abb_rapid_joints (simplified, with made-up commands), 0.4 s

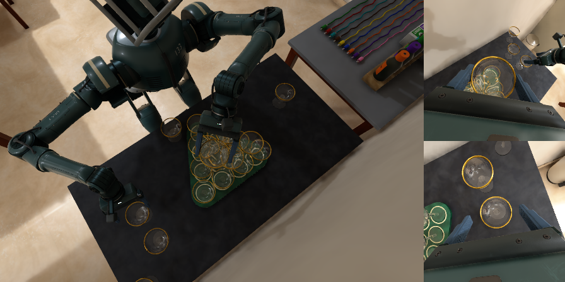R joints 94 81 -84 114 -102 81 44, 463 -401 161, 42 -8 -91, -18 -98 0, 104. L joints 123 17 -92 84 -74 57 21, 518 -81 371, 44 -56 -70, -78 -63 1, 87. Torso joints 258. Base. Camera 665 -207 1044, -26 21 -94, 61 79 1
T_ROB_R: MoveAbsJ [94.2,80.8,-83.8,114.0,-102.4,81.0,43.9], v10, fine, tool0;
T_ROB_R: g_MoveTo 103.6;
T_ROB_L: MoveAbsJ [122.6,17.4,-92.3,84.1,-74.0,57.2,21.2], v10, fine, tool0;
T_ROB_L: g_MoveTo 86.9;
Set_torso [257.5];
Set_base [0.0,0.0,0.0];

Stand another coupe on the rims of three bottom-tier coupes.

T_ROB_R: MoveAbsJ [94.2,80.8,-83.8,114.1,-102.4,81.0,43.9], v10, fine, tool0;
T_ROB_L: MoveAbsJ [117.7,13.8,-96.9,84.9,-81.0,50.2,26.0], v200, fine, tool0;
T_ROB_L: g_MoveTo 81.7;
Set_base [-0.2,0.0,0.0];
